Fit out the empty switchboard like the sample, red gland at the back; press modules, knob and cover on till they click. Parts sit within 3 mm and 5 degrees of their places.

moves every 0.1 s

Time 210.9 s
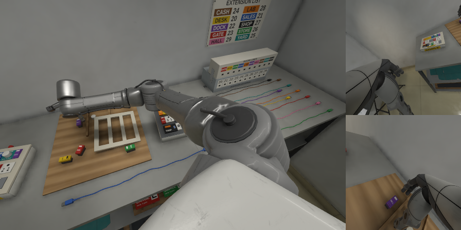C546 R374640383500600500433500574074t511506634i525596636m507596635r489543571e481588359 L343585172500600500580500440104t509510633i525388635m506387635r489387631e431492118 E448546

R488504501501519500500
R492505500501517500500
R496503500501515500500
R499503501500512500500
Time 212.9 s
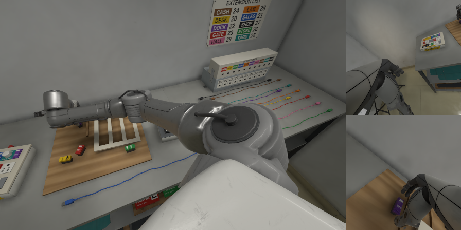C546 R369649384501600500460501592059t512513634i525589636m507588635r489543571e468591349 L343585172500600500580500440104t509510633i525388635m506387635r489387631e431492118 E448546

R502513500t502510500i500489500m500489500
R502507500t502510500i500489500m500495500
R502502500t500503500i500495500m500495500
Rt500498500m500499500
Rt500502499i500497499m500498499
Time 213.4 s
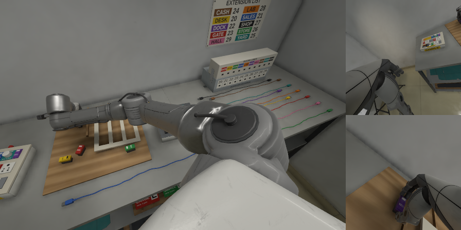C546 R369652384500600500460500592043t513520634i525580636m507579635r489543571e468593347 L343585172500600500580500440104t509510633i525388635m506387635r489387631e431492118 E448546

Rt500508499i500495499m500497499r500501497
Rt501511499i500494499m500495499r500500497
Rt500510499r500500497
Rt501511498i499493499m500494499r500500497
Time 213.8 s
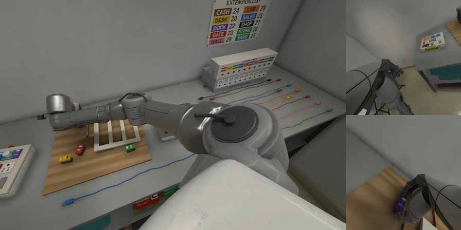C546 R369652384501600500460500592041t514521634i526578635m507578635r489543568e468593347 L343585172500600500580500440104t509510633i525388635m506387635r489387631e431492118 E448546

Rt501512498r500500497
R501498500t501512498r500500497
R501489500t501512498r500501497
R502479500t501512498r500501497e501489507
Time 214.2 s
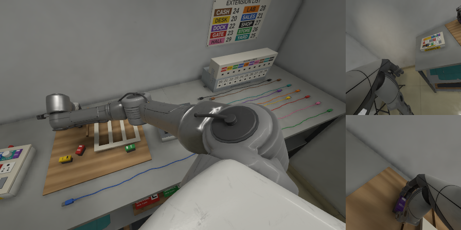C546 R369651384501600500460500592040t514521634i526578636m507578635r489544564e468593347 L343585172500600500580500440104t509510633i525388635m506387635r489387631e431492118 E448546

R508468501t501512498r500501497
R516465502500501500500t501512498r500501498
R531470506t501512498
R546481508499502500500t500512498r500502499
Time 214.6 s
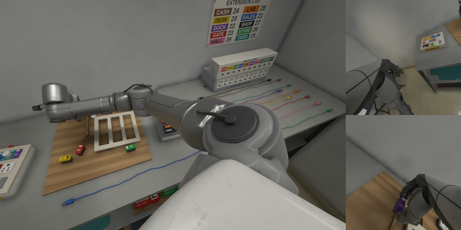C546 R375638385500600500461500592040t514521634i526578636m507578635r489545561e475589355 L343585172500600500580500440104t509510633i525388635m506387635r489387631e431492118 E447546

R555489510499502500500t500512498
R557492510499502500500t500512498e551503524
R557494510t500512498e550501521
R557495510499501499500t500512498e551499518
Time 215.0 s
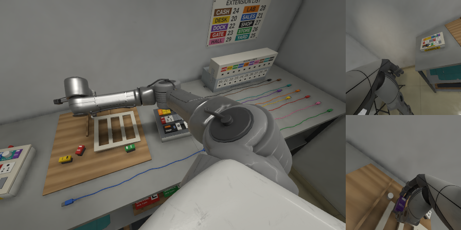C546 R393635388499600500463500593040t514521634i526578636m507578635r489547560e496590366 L343585172500600500580500440104t509510633i525388635m506387635r489387631e430493118 E448546

R557496509500501499500t500512498e551499515
R556496510t500512498e551496513
R557497510499501499500t500512498
R557497510t500512498
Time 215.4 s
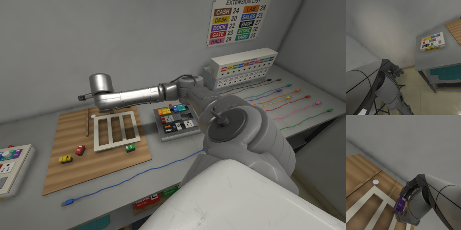C546 R419633392500600500464499593040t514521634i526578636m507578635r489547560e518589371 L343585172500600500580500440104t509510633i525388635m506387635r489387631e430493118 E448546

R557498510499501500500t500512498
R557499510500502500500t500512498
R556499509t500512498e552483501
R556499509t500512498
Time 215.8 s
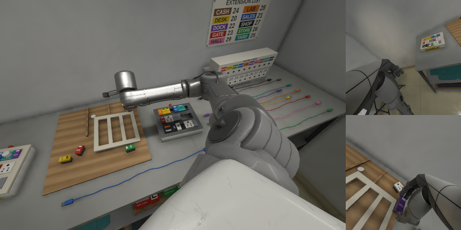C546 R441632396499600500466499594040t514521634i526578636m507578635r489547560e540585372 L342584172500600500580500440104t509510633i525388635m506387635r489387631e430493118 E448546

R556498509499501499500t500512498
R556499509t500512498
R556499509t500512498
R555500509500501500500t500512498
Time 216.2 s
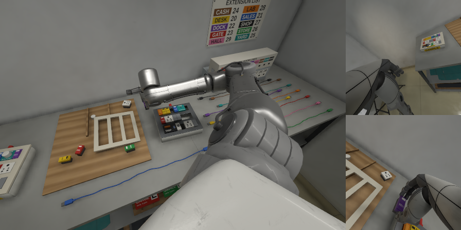C546 R464632400500600500467500594040t514521634i526578636m507578635r489547560e562574370 L342584172500600500580500440104t509510633i525388635m506387635r489387631e430493118 E448546

R555500509t500512498
R555500509500501500500t500512498
R555500510t500512498e534449484
R555501509500502499500t500512498e525443485
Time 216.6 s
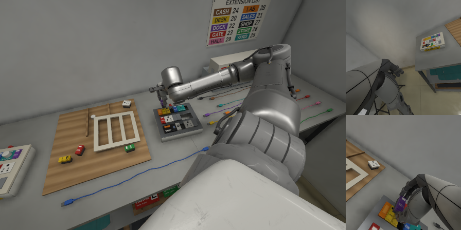C546 R486633404499600500468500595040t514521634i526578636m507578635r489547560e579556364 L342584172500600500580500440104t509510633i525388635m506387635r489387631e429493118 E448546

R556502509t500512498e516440485
R554503509500502500500t500512498
R549503508500502500500t500512498
R543504506t500512498
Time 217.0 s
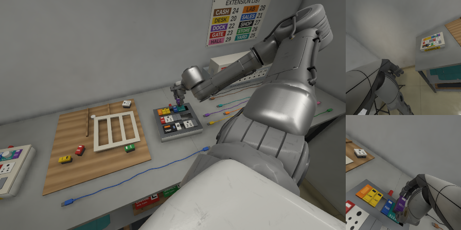C546 R507634409500600500471500596040t514521634i526578636m507578635r489547560e583532358 L342585172500600500580500440104t509510633i525388635m506387635r489387631e429493118 E448546

R531505504499502500500t500512498
R521505502t500512498
R511503501t500512498
Rt500512498
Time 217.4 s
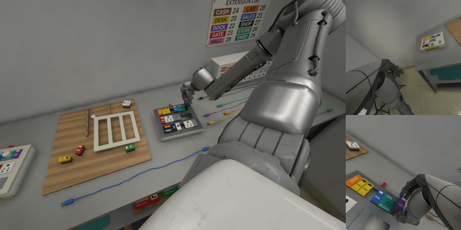C546 R517636410500600499472501596040t514521634i526578636m507578635r489547560e581524357 L342585172500600500580500440104t509510633i525388635m506387635r489387631e429493118 E448546

Rt500512498
Rt500512498
Rt500512498
Rt500512498
R500499498t500512498
Rt500512498
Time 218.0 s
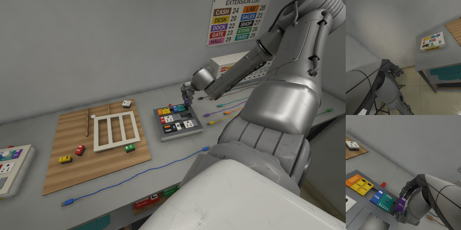C546 R517636410500600499472501596040t514521634i526578636m507578635r489547560e581524357 L342585172500600500580500440104t509510633i525388635m506387635r489387631e429493118 E448546

Rt500512498
R500499499t500512498
Rt500512498
Rt500512498
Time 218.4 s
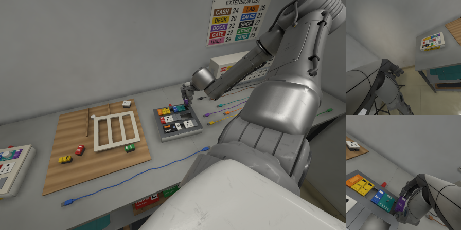C546 R516636410500600499472501596040t514521634i526578636m507578635r489547560e581525357 L342585172500600500580500440104t509510633i525388635m506387635r489387631e429493118 E448546

R500502501499500499500t501519496i499490498m499491497r500500501
R500508503496500498500t502528493i499485497m499486496
R500512504494500498500t502528493
R500512503494500499500t502528493r500500499
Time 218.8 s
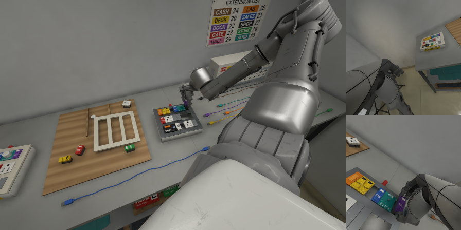C546 R516639411502600494472506596039t514521634i526577636m506577635r489547561e583530357 L342585172500600500580500440104t509510633i525388635m506387635r489387631e429493118 E448546

R500509501496500499500t502526493i498487497m500488496
R500506500t501523495i498489498m500490497
R500504500t501520496i499491498m500491497
R500503501t501517497i499491498m500492498
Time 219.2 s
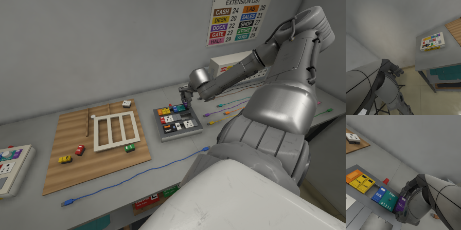C546 R516643411503600491472510596040t514521634i526577636m507577635r489547560e584536358 L342585172500600500580500440104t509510633i525388635m506387635r489387631e429493118 E448546

R500504500502500501500t500515497i499492498m500493498
R501505497506500502500t500514497i499493498m499494498
R502507496507500502500t500514498i499495499
R502508496506500502500t501518497i499493499m500494499
